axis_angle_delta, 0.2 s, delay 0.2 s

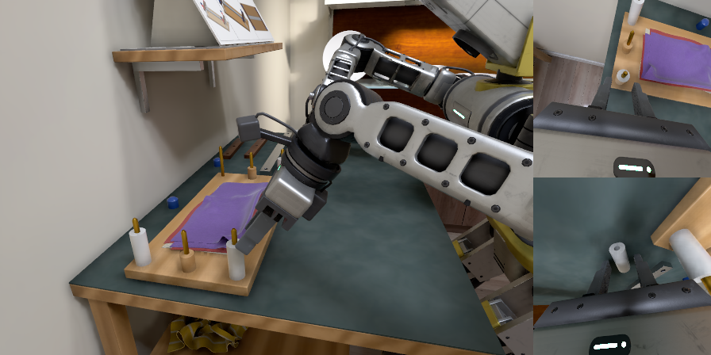R 432 -55 26, 27 -36 -89, 80 60 0, 42. L 453 373 94, 58 0 -82, 0 -100 0, 36. Base. Camera 335 738 342, 23 -89 -39, -97 -23 -3

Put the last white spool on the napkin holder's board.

right position: 0.0 0.0 -0.8; rotation: 0.61 -0.76 0.24 0.1
left position: -2.2 0.0 3.0; rotation: -0.11 0.99 0.01 0.2
